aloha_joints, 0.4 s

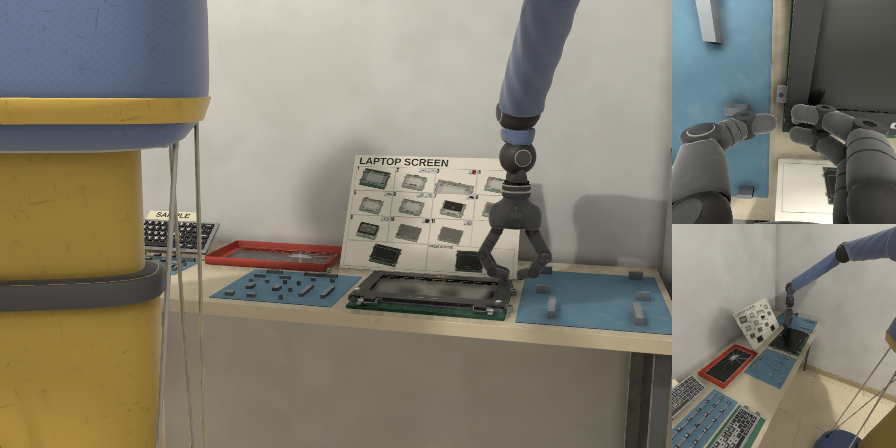R joints 56 82 -94 79 -52 2 21, 501 -852 20, 0 0 -100, 39 92 0, 15, tips 0 -20 159, 15 18 159, -15 18 160. Torso joints 915. Base. Camera -1107 -269 442, 98 -12 -18, -12 -99 0
[0.978, 1.430, -1.639, 1.384, -0.907, 0.031, 0.366, 0.10, 0.000, -0.020, 0.159, 0.015, 0.018, 0.159, -0.015, 0.018, 0.160, 0.915, 0.000, 0.000, 0.000]

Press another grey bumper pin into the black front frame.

[0.982, 1.433, -1.635, 1.386, -0.913, 0.029, 0.368, 0.10, 0.000, -0.020, 0.159, 0.015, 0.018, 0.160, -0.015, 0.018, 0.160, 0.915, 0.000, 0.000, 0.001]
